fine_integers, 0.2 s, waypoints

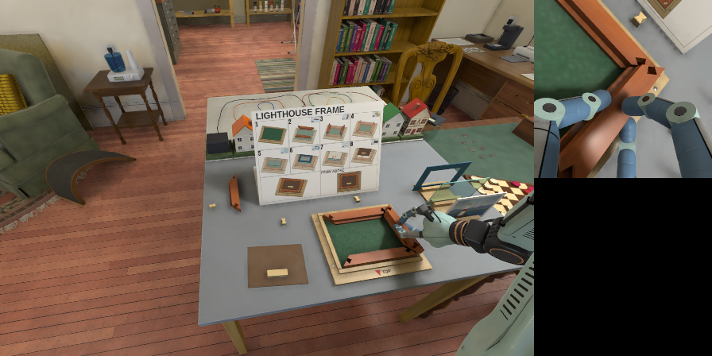R 370 -280 51, 66 23 -71, 33 -94 1, 17, tips 0 -22 146, 8 3 142, -14 14 145. Base. Camera 53 197 659, 69 -11 -72, -17 -99 0
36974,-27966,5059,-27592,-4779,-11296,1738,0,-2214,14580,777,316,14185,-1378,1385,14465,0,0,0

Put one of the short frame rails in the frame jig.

36860,-27441,4060,-27740,-4893,-11262,238,0,-1514,14290,687,415,14199,-862,554,14138,-13,16,0
